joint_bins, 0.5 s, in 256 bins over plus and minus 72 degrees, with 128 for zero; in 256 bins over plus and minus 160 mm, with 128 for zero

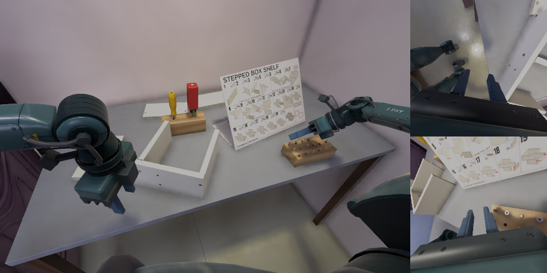R joints 58 78 -83 59 -32 60 -57, 470 -529 112, 46 54 -70, 33 -84 -43, 23. L joints 101 25 -102 114 -86 80 148, 372 48 208, 3 1 -100, 86 -51 2, 40. Torso joints 405. Base. Head -22 42. Camera 107 -31 579, 69 -28 -67, -37 -93 0

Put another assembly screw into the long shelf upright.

109 139 132 120 149 119 65 53 128 128 128 128 128 128 128 92 128 128 128 128 128 128
